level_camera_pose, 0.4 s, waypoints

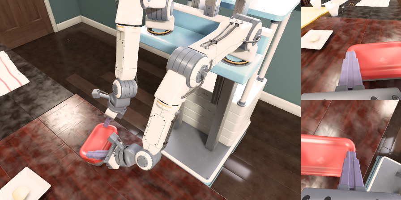R -185 684 579, -40 90 14, 32 -1 95, 0. L -222 686 436, -86 41 29, 32 0 95, 0. Camera 766, -1 69 72, 100 1 0
R454671395460590514532499595000 L445671359414541529532500595000

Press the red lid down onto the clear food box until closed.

R458650396460591514532500595046 L450654354414542529532500595055
